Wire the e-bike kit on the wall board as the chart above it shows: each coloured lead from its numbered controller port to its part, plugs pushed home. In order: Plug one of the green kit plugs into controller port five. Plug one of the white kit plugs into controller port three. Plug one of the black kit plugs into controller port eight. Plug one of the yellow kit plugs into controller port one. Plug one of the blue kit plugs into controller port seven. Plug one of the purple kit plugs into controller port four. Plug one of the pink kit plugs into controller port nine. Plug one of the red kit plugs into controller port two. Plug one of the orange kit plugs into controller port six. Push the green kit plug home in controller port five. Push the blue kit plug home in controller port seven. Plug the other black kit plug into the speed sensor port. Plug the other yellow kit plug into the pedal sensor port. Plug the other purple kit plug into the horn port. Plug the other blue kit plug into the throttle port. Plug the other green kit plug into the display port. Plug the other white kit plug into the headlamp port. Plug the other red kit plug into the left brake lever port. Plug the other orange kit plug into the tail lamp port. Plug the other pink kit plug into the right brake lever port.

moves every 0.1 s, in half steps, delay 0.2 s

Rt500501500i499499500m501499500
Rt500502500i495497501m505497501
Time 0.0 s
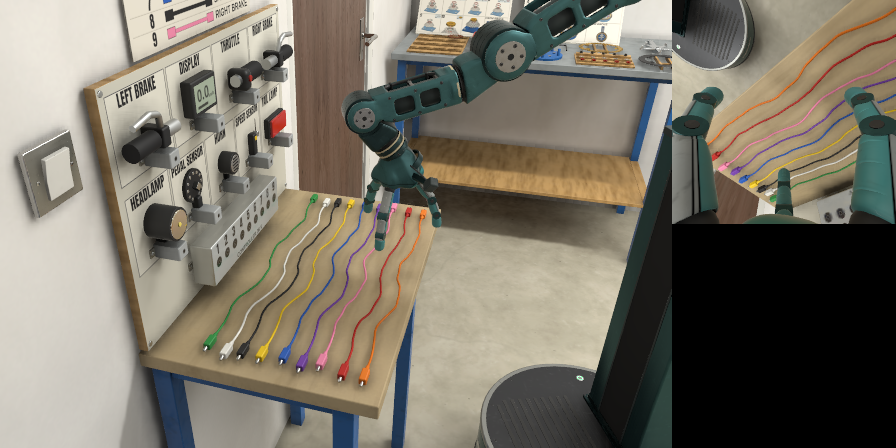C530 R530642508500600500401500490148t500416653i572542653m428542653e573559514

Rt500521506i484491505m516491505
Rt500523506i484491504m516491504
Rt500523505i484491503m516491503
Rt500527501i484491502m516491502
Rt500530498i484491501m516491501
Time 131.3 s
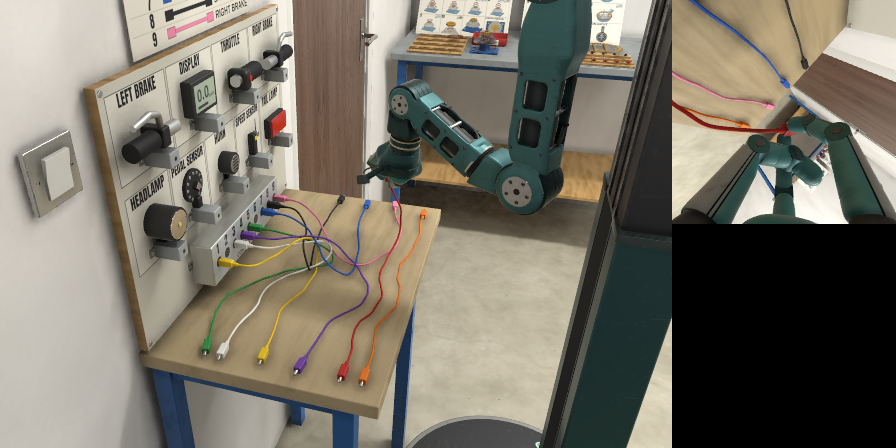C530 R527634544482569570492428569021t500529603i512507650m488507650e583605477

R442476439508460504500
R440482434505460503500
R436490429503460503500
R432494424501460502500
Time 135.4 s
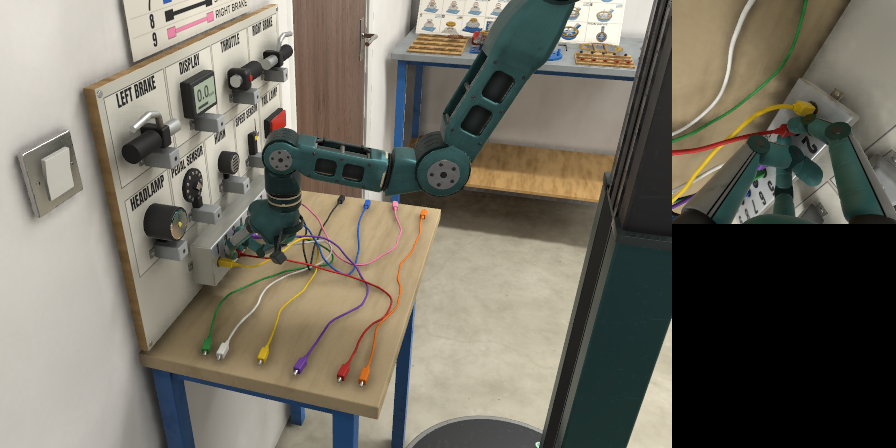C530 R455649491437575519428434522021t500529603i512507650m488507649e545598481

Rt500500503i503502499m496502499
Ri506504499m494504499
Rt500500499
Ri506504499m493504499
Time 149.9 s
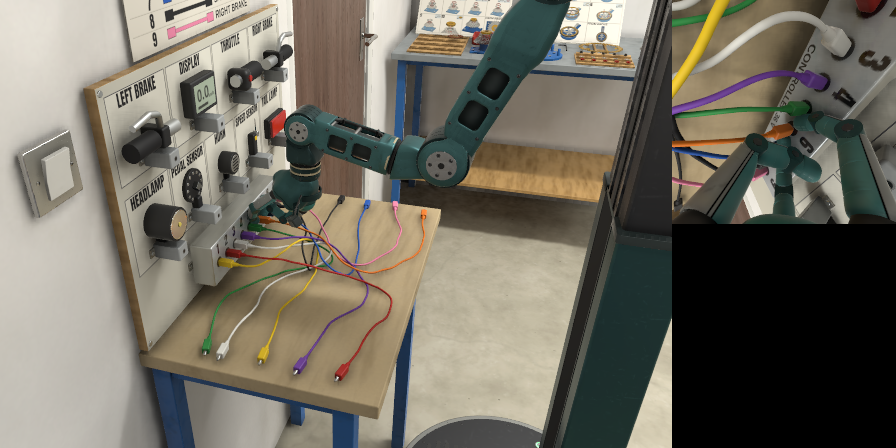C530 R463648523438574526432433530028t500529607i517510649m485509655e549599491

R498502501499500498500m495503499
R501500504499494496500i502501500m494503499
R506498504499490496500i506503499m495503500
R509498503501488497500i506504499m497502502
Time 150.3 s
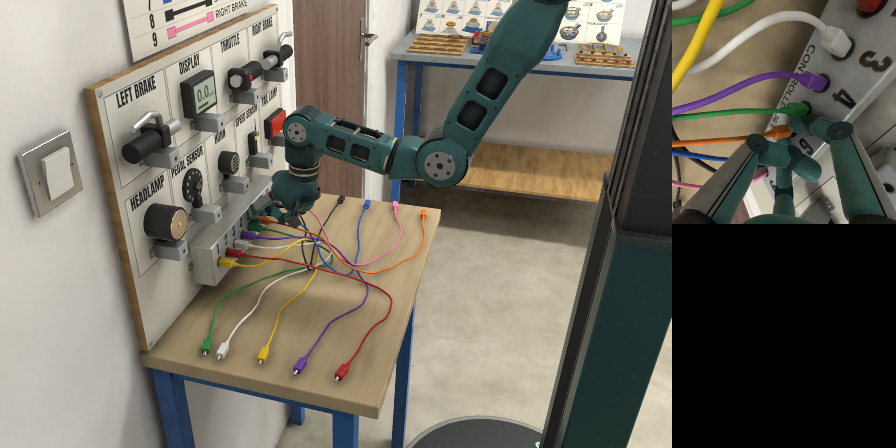C530 R463648523439575525431434530026t500529607i513508650m483510652e548599492

R513502502502488499500i503502499m500500503
R515502499501490502500i500500499m505497501
R515504499501494502500i498499500m507496501
Rm507496500
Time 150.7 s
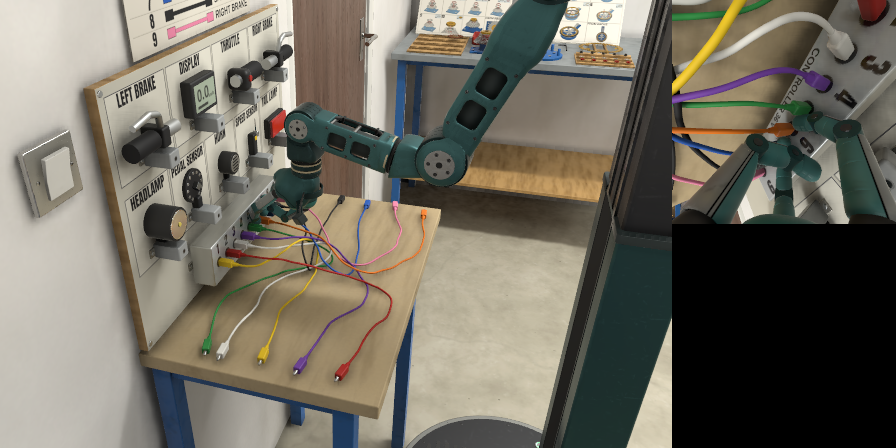C530 R465648523438575520428434523031t500529607i518511648m481511654e550600492

R503500501500498500500m503498500
Rm499501500
Ri500500501m496502499
Rm496503499
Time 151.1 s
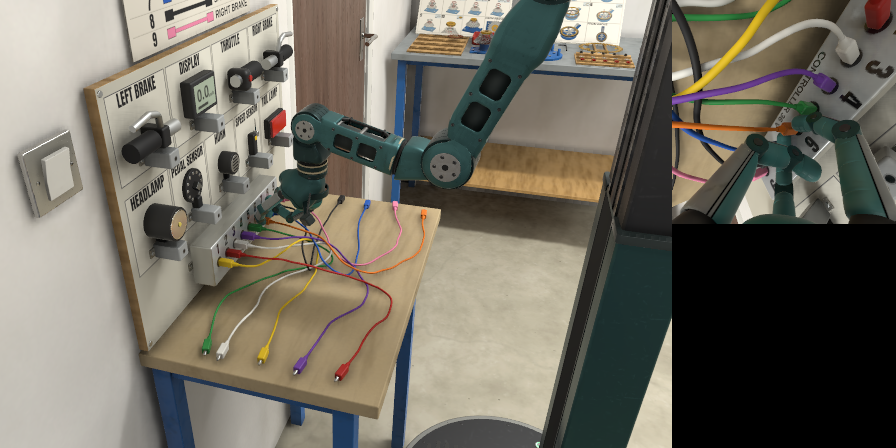C530 R466649523437575519428434522025t500529607i517510649m488507654e551600492

Rm494503500
Ri494496501m497502500
R500500500i488493495m505497500
Ri488493494m514492493
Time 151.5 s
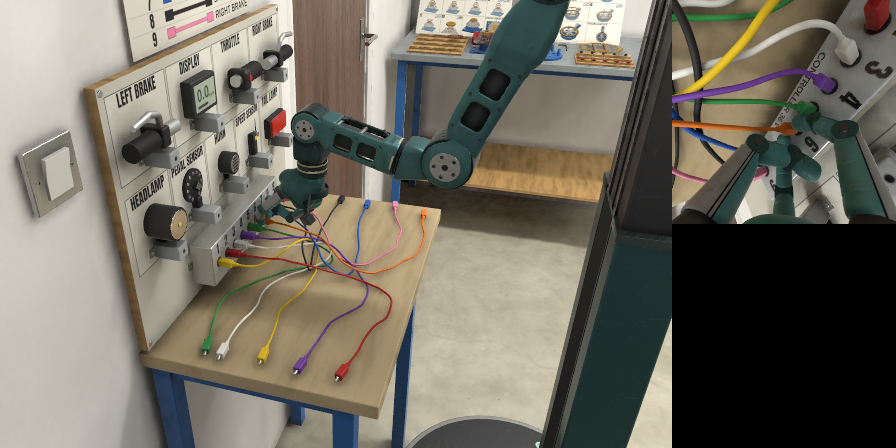C530 R466648523437575519428434521028t500529607i517510650m484509653e551600492

Ri487492492
Ri487493492m512493493
hold
Ri488493492
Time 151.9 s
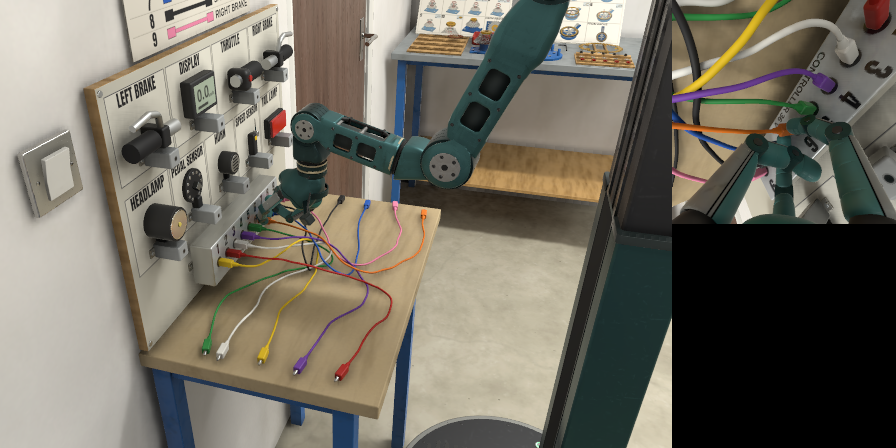C530 R466648523437575519428434522021t500529607i511506648m486508652e551600492

Rt500500498
Rt500500497
hold
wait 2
Rt500500501i506504499m503499500
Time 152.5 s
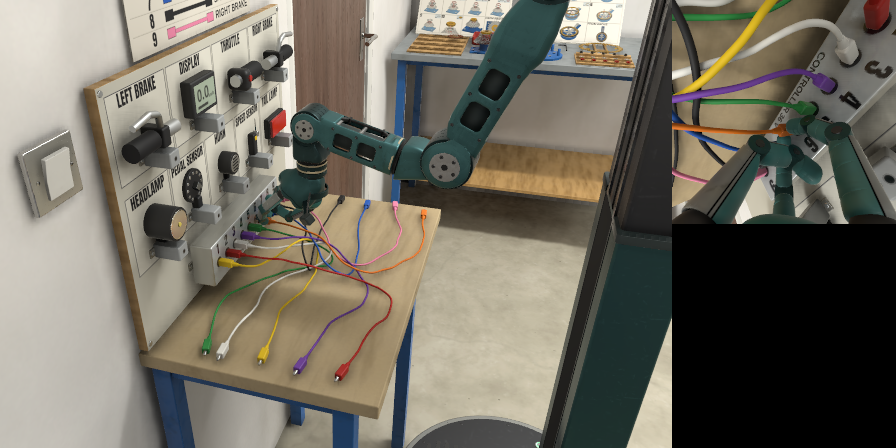C530 R466648523437575519428434522021t500529604i510506648m486508652e551600492

R502500499m504498500
Rt500500502i506504499m505497500
Rt500500502i506504499m506497499
Rt500500501i501501500
Rt500500498i499499501m504498498
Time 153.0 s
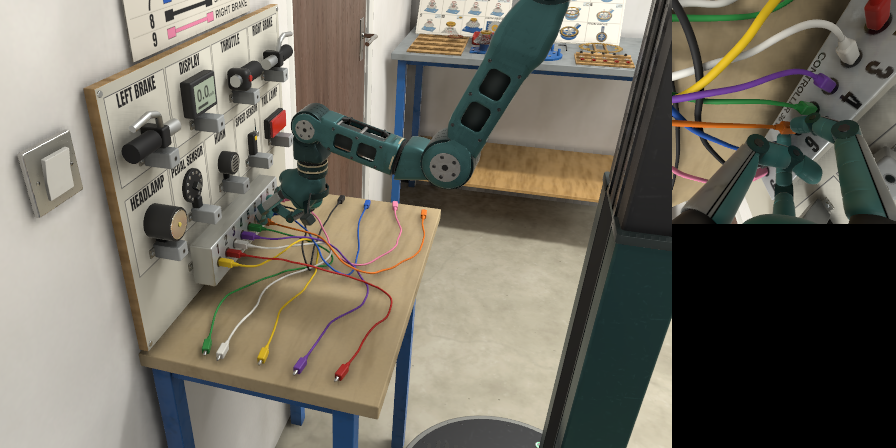C530 R467648523437575519428434522024t500529606i516509647m488507653e551600492

Rt500499497m502499497
Rm499500498
Ri498499500m497502499
Rm497502499
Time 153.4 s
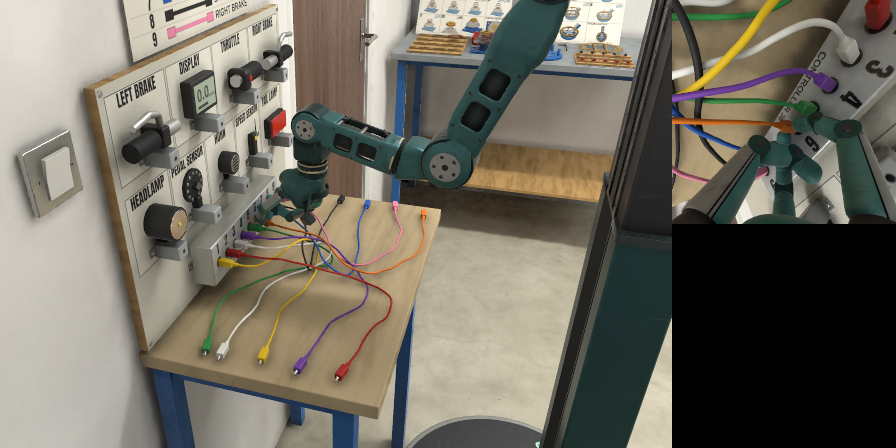C530 R466649523437575519428434522023t500529604i516509648m489506652e551600492

Rm497502500
Rt500501501m499500501
Rt500501502i499500501m501499501
R502502499t500501502i497498502
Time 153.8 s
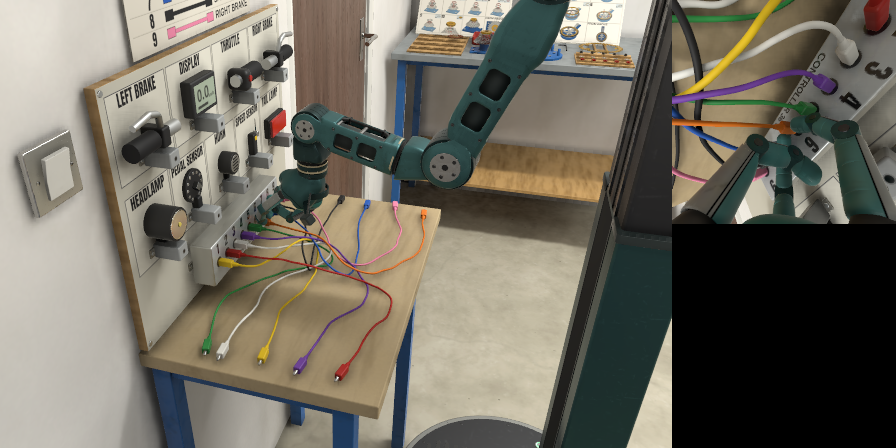C530 R466649523437575519428434522025t500528603i515509648m486508651e551600492

Rt500500502i496498501
R502502499i496497501
R502502499t500500501i493496501m503499500
Rm504498499
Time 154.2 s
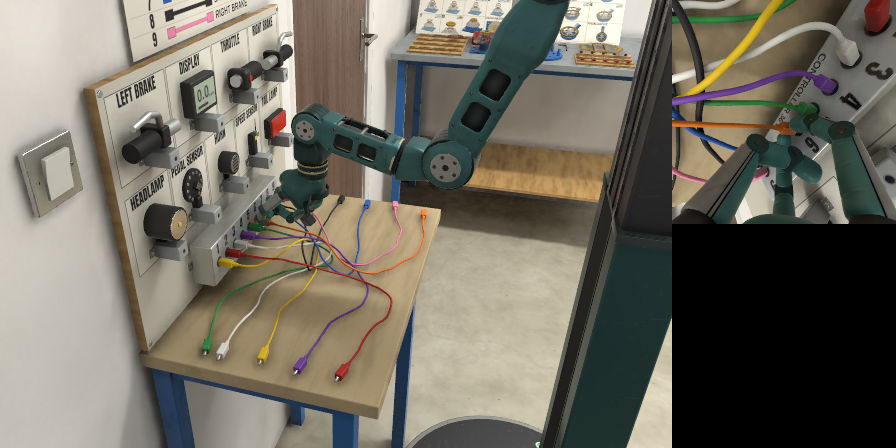C530 R467649523437575519428434521024t500529606i513508650m486508653e551600491

Rt500500499i493496500m506497498
R501502502500502500500i495497500m507496498
R499502503i486492492m514492492
hold
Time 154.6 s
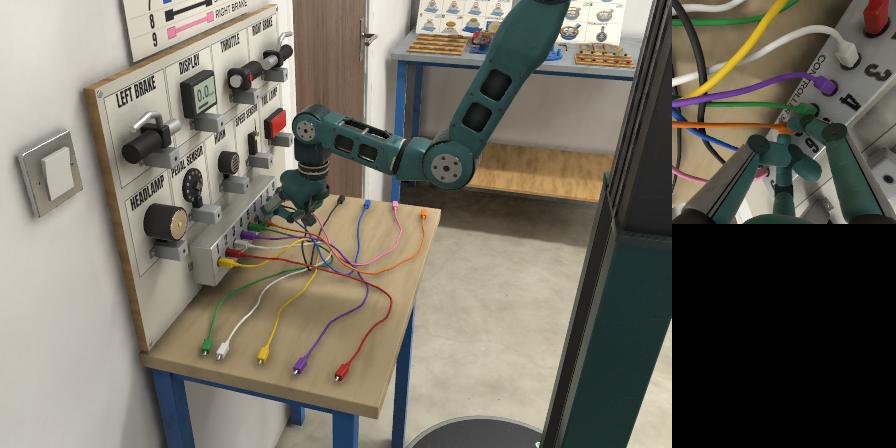C530 R467649522437575519428434521022t500529606i512507653m486508654e552600491

Rt500500501
hold
hold
Rt500500498
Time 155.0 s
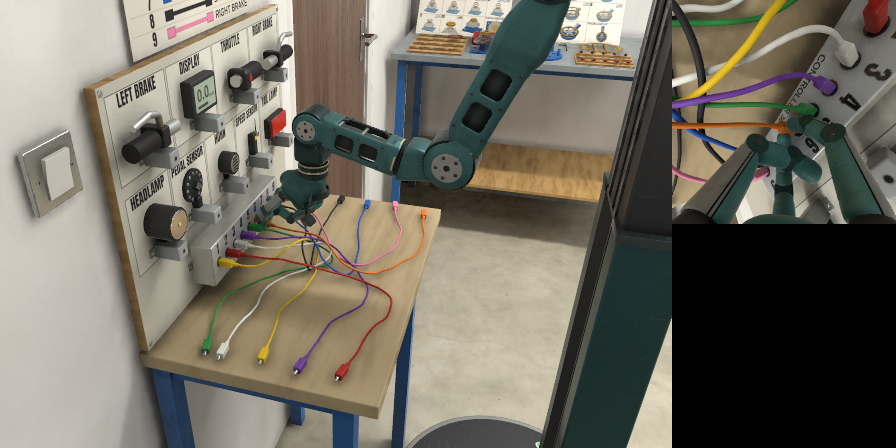C530 R467649523437575519428434522021t500529606i511506652m487507653e552600491

hold
hold
hold
hold
hold
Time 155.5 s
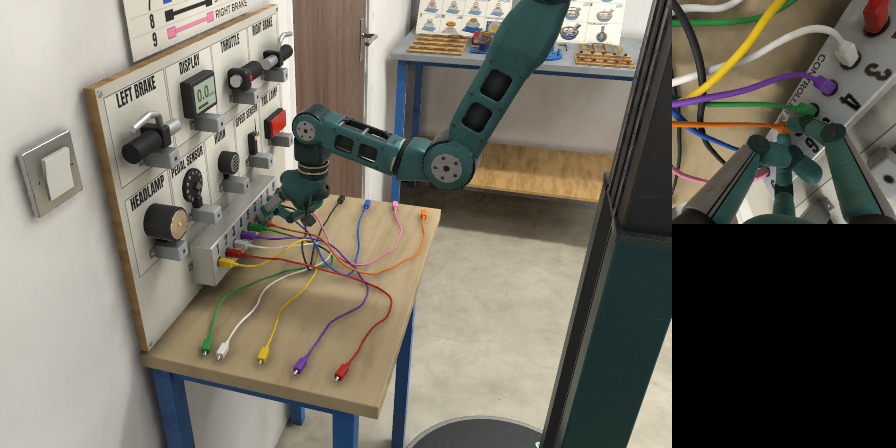C530 R467649523437575519428434522021t500529604i511506652m487507653e552600491

hold
hold
R499498503497498492500
R497496503496496482500
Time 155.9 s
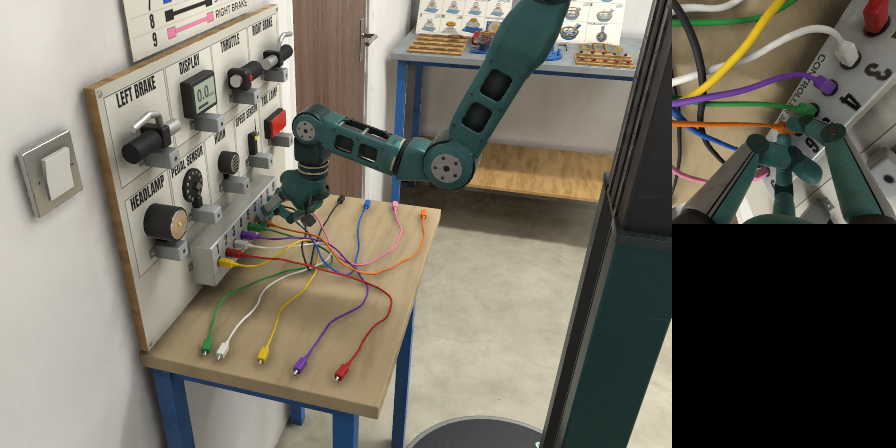C530 R467649523437575519428434522021t500529604i511506652m487507653e552600491

R496494506494496477500
R493494504495496479500
R493494504496498487500
R491498503
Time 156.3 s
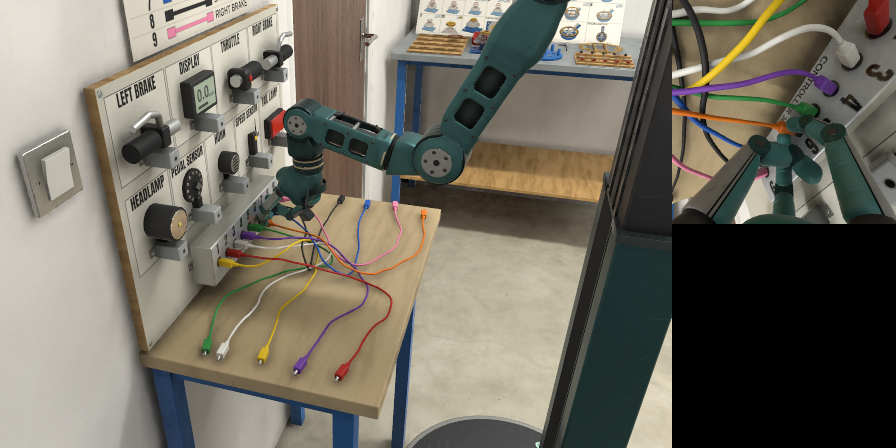C530 R467648523445582515421443522021t500529604i511506652m487507653e544597494

R489500504
R485500505
R479500507
R473500509
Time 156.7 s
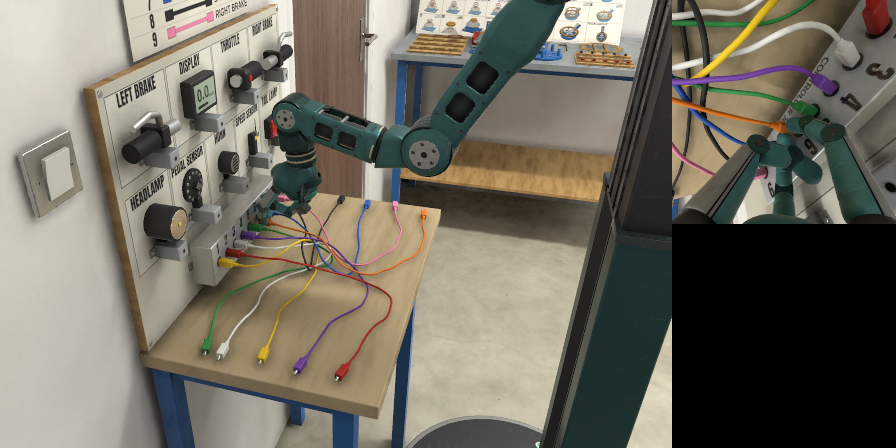C530 R466648523449585513418447523019t500529604i510506652m488507652e542595495

R468500511
R464500512t500500499
R468502511
Rt500499499
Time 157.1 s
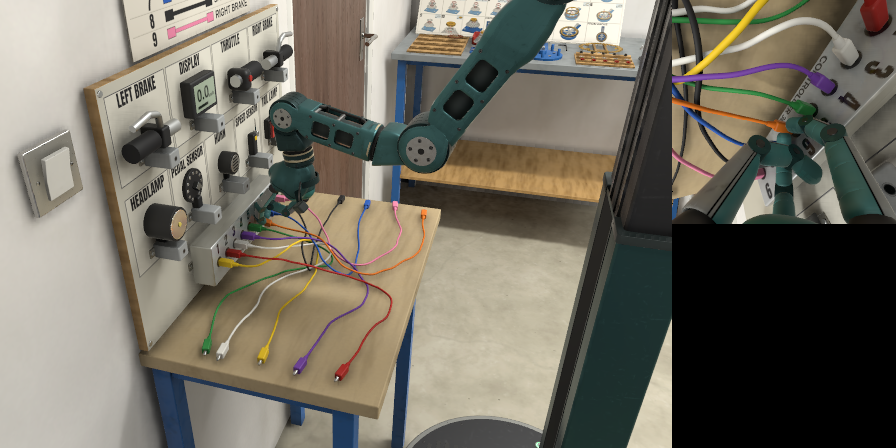C530 R464648524450585513418448523019t500529604i510506652m488507652e539594496

R492506503
R500506500
R502506499t500500501
hold
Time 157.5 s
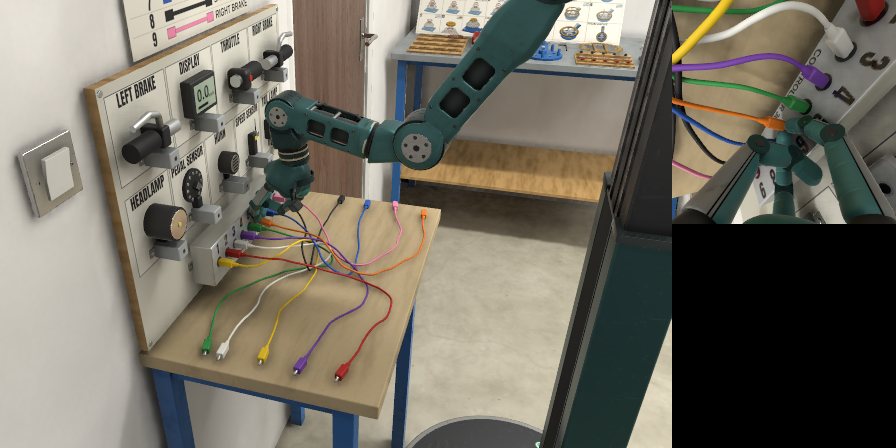C530 R463647524448584514419446523015t500528603i509505651m492505650e539594496

hold
Rt500501502i492496495m505497497
Ri506504499m494504499
Rt500500498
